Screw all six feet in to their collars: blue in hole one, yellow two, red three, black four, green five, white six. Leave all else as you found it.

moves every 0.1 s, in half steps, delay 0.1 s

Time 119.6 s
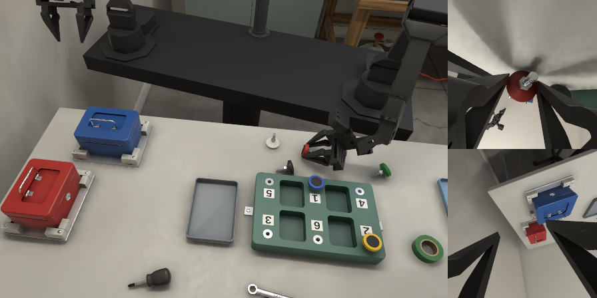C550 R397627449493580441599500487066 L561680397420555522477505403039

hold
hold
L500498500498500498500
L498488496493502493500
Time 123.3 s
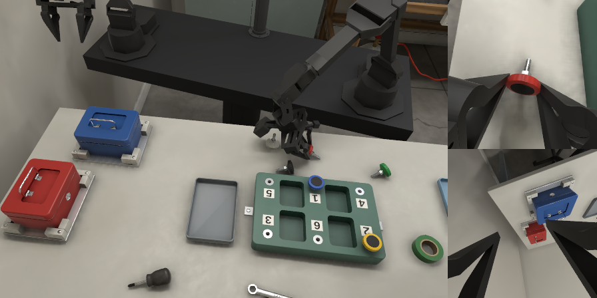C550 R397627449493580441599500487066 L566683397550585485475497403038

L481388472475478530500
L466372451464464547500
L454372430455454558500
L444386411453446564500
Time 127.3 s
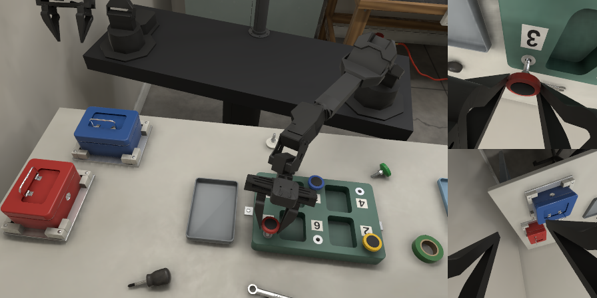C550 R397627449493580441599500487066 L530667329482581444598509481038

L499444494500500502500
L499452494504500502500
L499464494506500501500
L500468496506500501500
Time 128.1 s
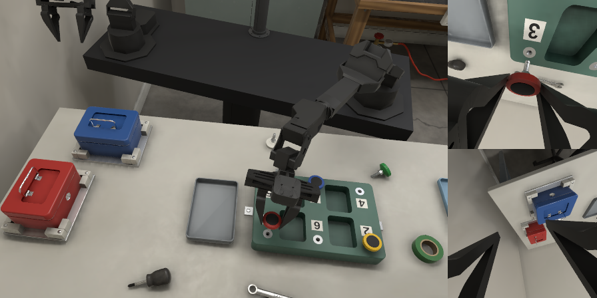C550 R397627449493580441599500487066 L530661329483585450598508481038

L502486496
L502492496
L499492494498500502500
L500492496
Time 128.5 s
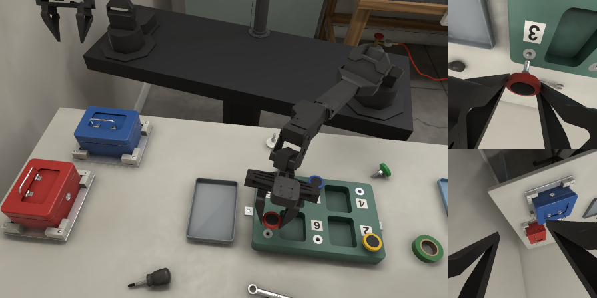C550 R397627449493580441599500487066 L530662329483586451598508481038

L500490496
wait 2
L499476494
L499474492494500505500
L499478490
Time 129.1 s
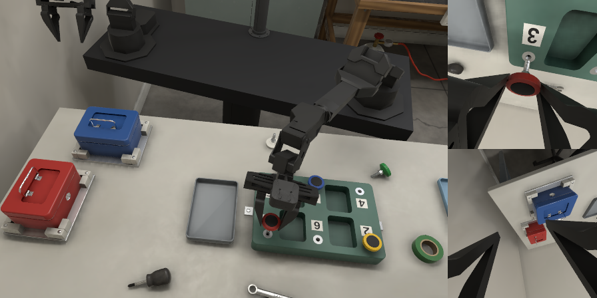C550 R397627449493580441599500487066 L530664330484586452598508481038

L499484490496500502500
hold
hold
L499480494
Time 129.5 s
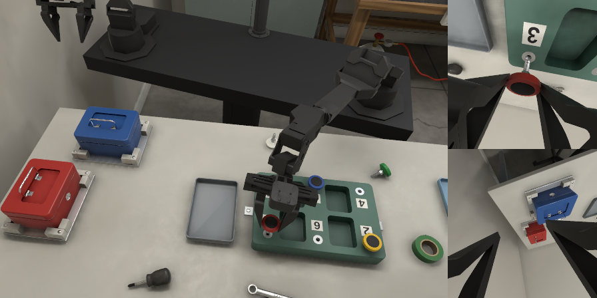C550 R397627449493580441599500487066 L529664329484586452598508481038

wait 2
L499490494496500502500
L500502496498500500500
L500510496500500500500
L500516498502500498500
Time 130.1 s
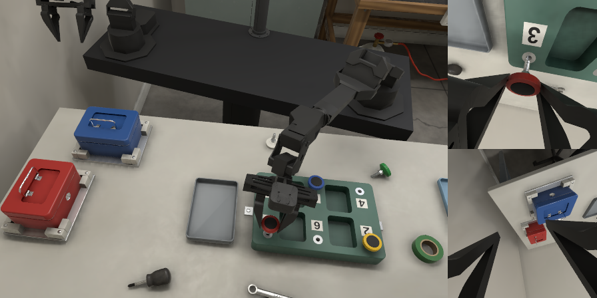C550 R397627449493580441599500487066 L529665329484586452598507481038

L500508498
hold
hold
L498472498494516503500
L496452498490532505500
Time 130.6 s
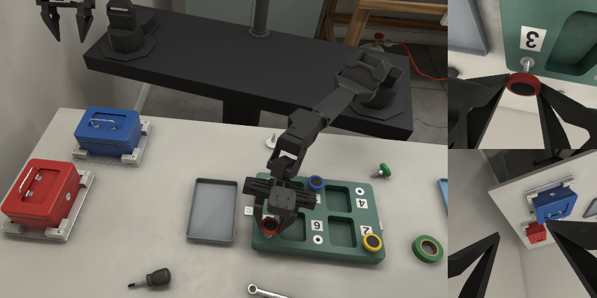C550 R397627449493580441599500487066 L529667329485587453598507481037

L496446498491546507500
L496444498491550507500
L494444499491550507500
L496448500493550507500
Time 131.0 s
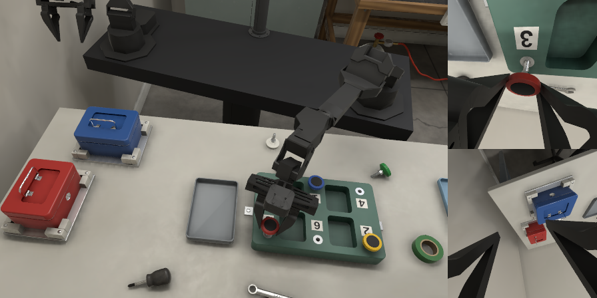C550 R397627449493580441599500487066 L529667329478587455594506465037

L496462500494550505500
L496474500496548504500
L498470500498540502500
L498462498498528502500
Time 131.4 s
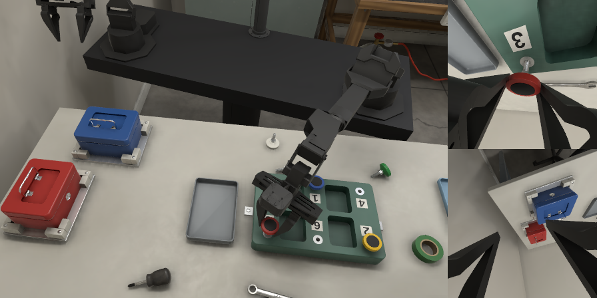C550 R397627449493580441599500487066 L528667330465586464579506439037

hold
hold
hold
L500468496496500504515
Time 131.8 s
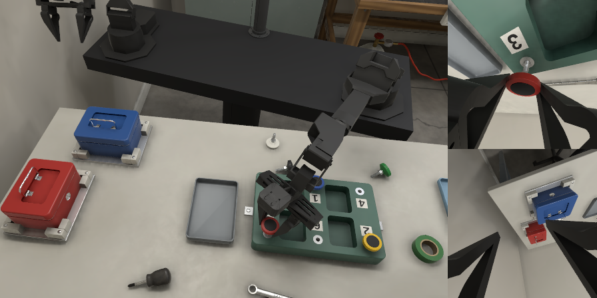C550 R397627449493580441599500487066 L528667330462587469571506430037

L502470498494500503500
L498458496489496507500
L496444496483494510500
L493426495477492516500
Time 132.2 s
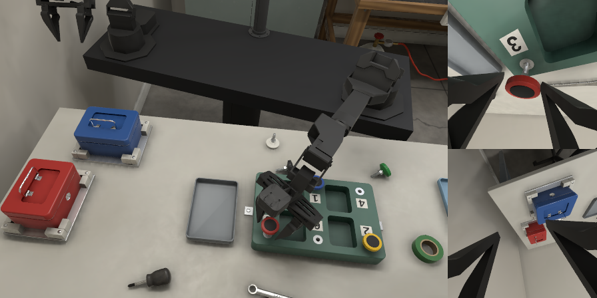C550 R397627449493580441599500487066 L528669330462588470571506430052

L489408493474490520500
L491412491472490523500
L491422491472488523500
L491428489468486523500
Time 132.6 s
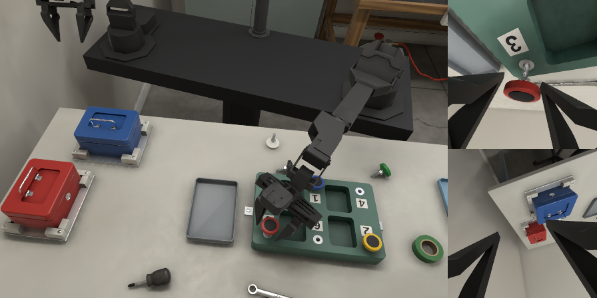C550 R397627449493580441599500487066 L528669329460583462574505433052

L491428489466484525500
L489428489464484527500
L483430487466484527489
L454442478476490520500
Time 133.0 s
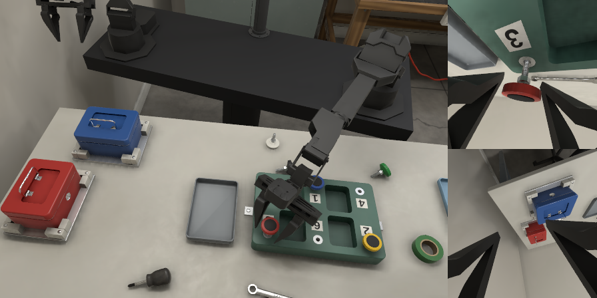C550 R397627449493580441599500487066 L527669328457574449579505439052

L431452464485496511500
L457450446489500507500
L503454444
L550452472492500505500
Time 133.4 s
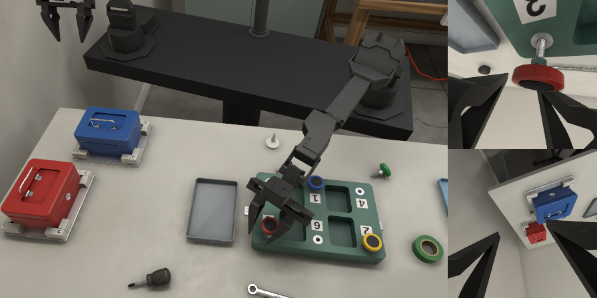C550 R397627449493580441599500487066 L522666323455567441582505443041

L579452507493498507500
L580452547
L576448568
L544454564
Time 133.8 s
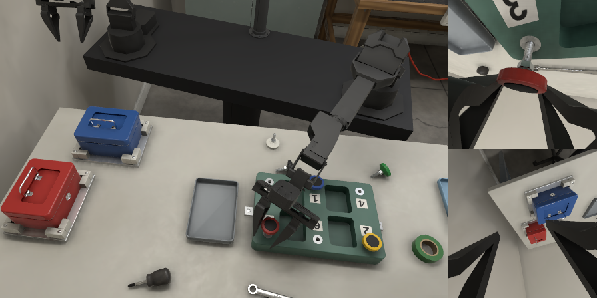C550 R397627449493580441599500487066 L526667324453567443581507441043

L497460553
L457470514494496503500
L424472479496500502500
L417470443
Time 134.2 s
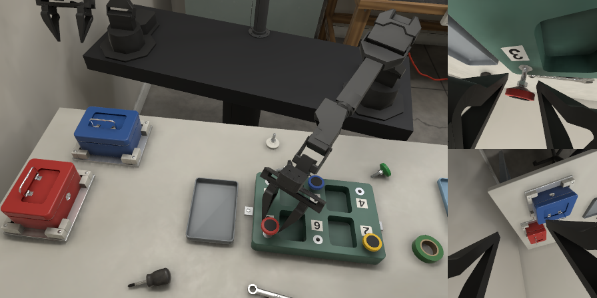C550 R397627449493580441599500487066 L531669332455567441582506443041

L416468431
L454454434492508503500
L501438444490506505500
L544432476491504507500
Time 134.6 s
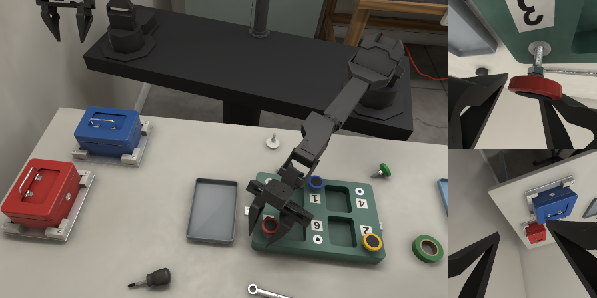C550 R397627449493580441599500487066 L522668323456568441582505444042

L575440511491498507500
L579442551491498509500
L576444568
L540450565
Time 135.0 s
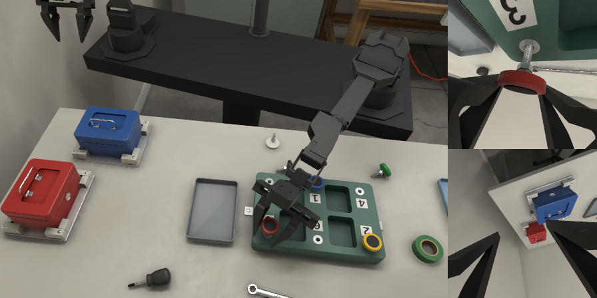C550 R397627449493580441599500487066 L527668325453567442581506442043

L493458553492496503500
L451468516494496503500
L418470481496500502500
L413470441
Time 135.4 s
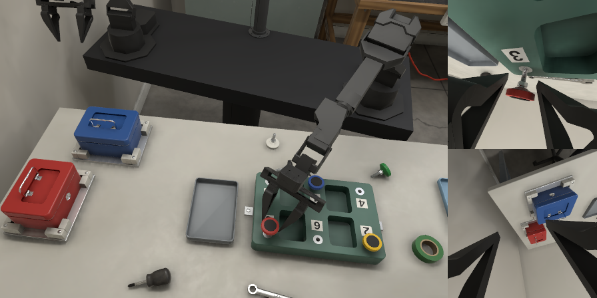C550 R397627449493580441599500487066 L530669333455567441582506444043

L409468428494508503500
L450454432492508505500
L497440442491508507500
L542434474
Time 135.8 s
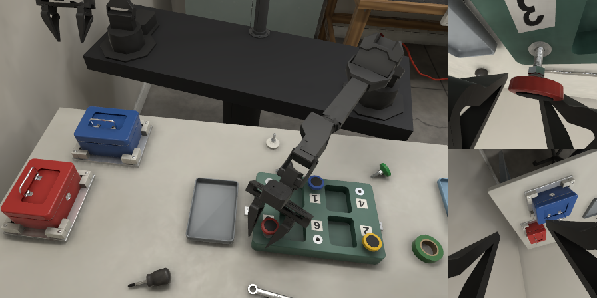C550 R397627449493580441599500487066 L522669322456568441583504444042

L571442506491500507500
L574444546
L570442566
L536446567
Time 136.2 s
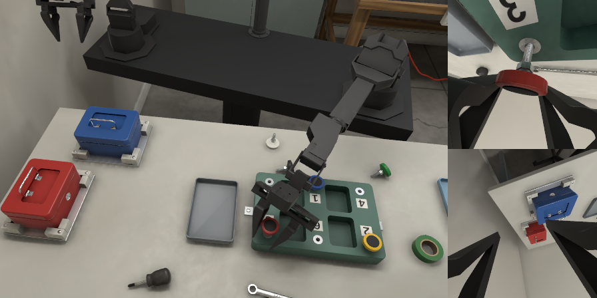C550 R397627449493580441599500487066 L526668324453567442581506441043

L493454557492496503500
L453464518
L429470486496500504500
L431470474
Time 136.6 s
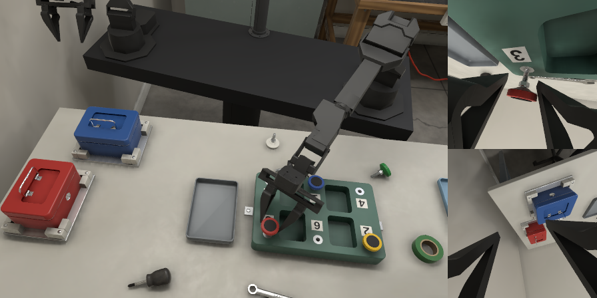C550 R397627449493580441599500487066 L530669333455567441583506444043

L436470486
hold
hold
L459470518496508504500
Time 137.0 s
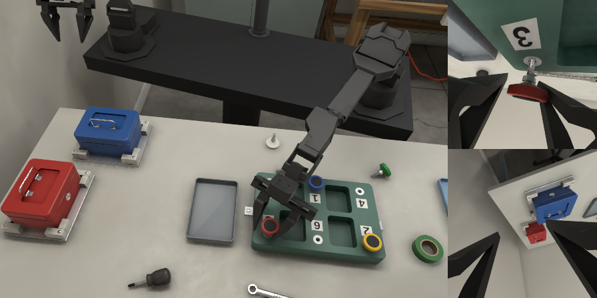C550 R397627449493580441599500487066 L526669327457567440584505445043

hold
hold
L443466493
L435462468494508505500
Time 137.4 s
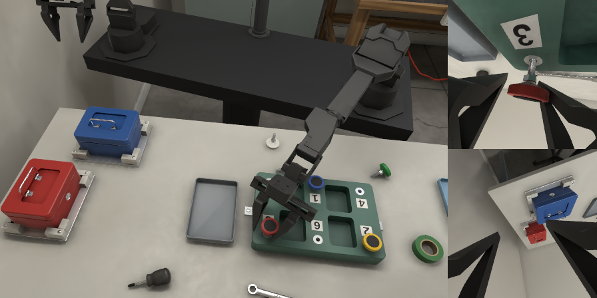C550 R397627449493580441599500487066 L526669327457568441583505445043

L461448449492508505500
L505436447491506507500
L548430476491502509500
L579440507491498509500
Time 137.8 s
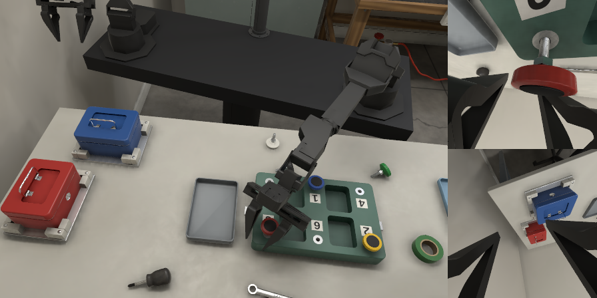C550 R397627449493580441599500487066 L521668322455568442582504442041

L580440545
L578440561
L541446561
L496452551490496503500
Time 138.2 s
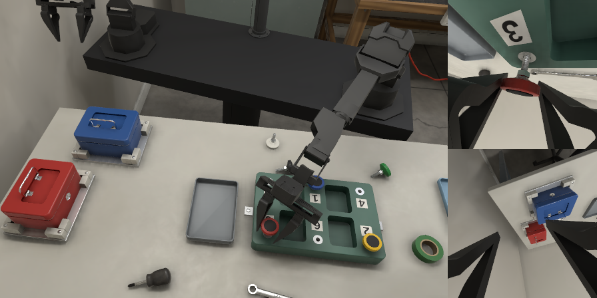C550 R397627449493580441599500487066 L529669328453567443580506441043

L457464512494496503500
L424470479496500502500
L415468441
L413464429
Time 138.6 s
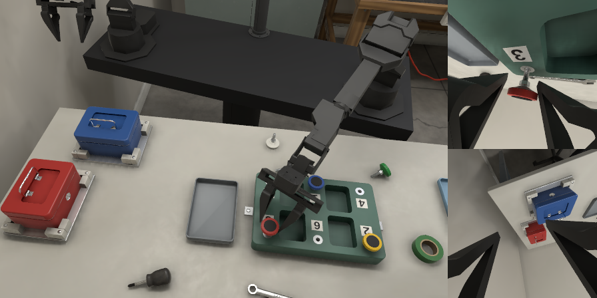C550 R397627449493580441599500487066 L529669331456568441583506445043

L456454432492506505500
L505442441491506507500
L548436476
L577442509491500507500
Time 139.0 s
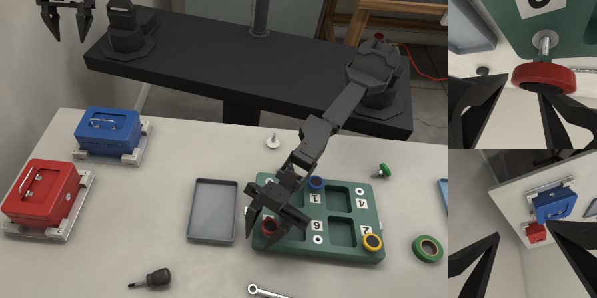C550 R397627449493580441599500487066 L521667321454567441581505442041

L577442549
L576444566
L542450563
L497456553492496503500
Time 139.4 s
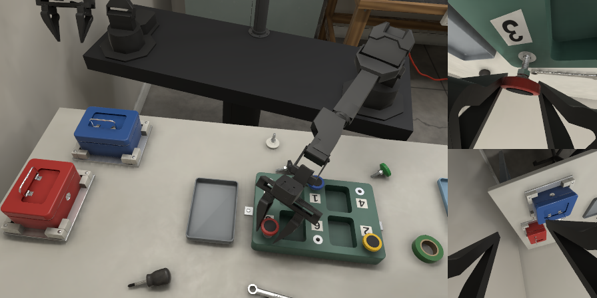C550 R397627449493580441599500487066 L529668328452567442580506441043

L459466516494496503500
L428470482496500502500
L419468445
L418466431
